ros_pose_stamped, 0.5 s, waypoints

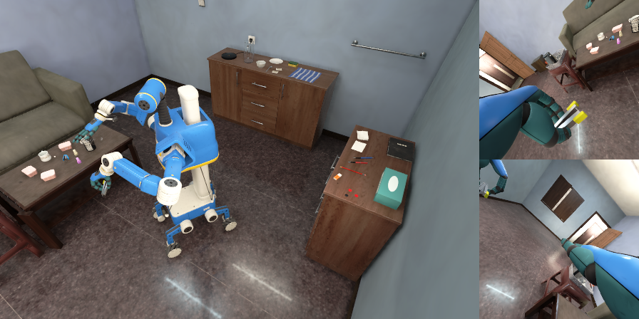R 465 -195 449, 27 11 -96, 88 37 29, 30, tips 55 104 74, 27 144 97, 5 154 102. L 464 203 419, 0 -1 -100, -92 39 0, 16, tips 15 -30 124, 21 -62 125, 4 -61 125. Base. Camera 284 1310 1427, -36 -64 -68, -87 48 1
right_pose: {position: {x: 0.4648, y: -0.1946, z: 0.4493}, orientation: {x: 0.547, y: 0.824, z: 0.122, w: 0.083}}
right_gripper: {position: 0.0298}
right_thumb: {thumb_x: 0.0552, thumb_y: 0.1040, thumb_z: 0.0739}
right_index: {index_x: 0.0272, index_y: 0.1438, index_z: 0.0967}
right_middle: {middle_x: 0.0047, middle_y: 0.1537, middle_z: 0.1020}
left_pose: {position: {x: 0.4644, y: 0.2030, z: 0.4188}, orientation: {x: 0.551, y: -0.834, z: 0.003, w: 0.001}}
left_gripper: {position: 0.0161}
left_thumb: {thumb_x: 0.0149, thumb_y: -0.0301, thumb_z: 0.1239}
left_index: {index_x: 0.0211, index_y: -0.0619, index_z: 0.1252}
left_middle: {middle_x: 0.0043, middle_y: -0.0605, middle_z: 0.1248}
base: {forward: 0.0000, left: 0.0000, turn_left: 0.000}

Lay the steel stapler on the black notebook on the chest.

right_pose: {position: {x: 0.4660, y: -0.1958, z: 0.4482}, orientation: {x: 0.547, y: 0.824, z: 0.123, w: 0.082}}
right_gripper: {position: 0.0294}
right_thumb: {thumb_x: 0.0553, thumb_y: 0.1039, thumb_z: 0.0740}
right_index: {index_x: 0.0270, index_y: 0.1433, index_z: 0.0969}
right_middle: {middle_x: 0.0048, middle_y: 0.1537, middle_z: 0.1021}
left_pose: {position: {x: 0.4654, y: 0.2020, z: 0.4185}, orientation: {x: 0.551, y: -0.834, z: 0.001, w: 0.001}}
left_gripper: {position: 0.0011}
left_thumb: {thumb_x: 0.0159, thumb_y: -0.0404, thumb_z: 0.1210}
left_index: {index_x: 0.0207, index_y: -0.0548, index_z: 0.1231}
left_middle: {middle_x: 0.0045, middle_y: -0.0563, middle_z: 0.1230}
base: {forward: -0.1161, left: -0.0178, turn_left: 0.276}
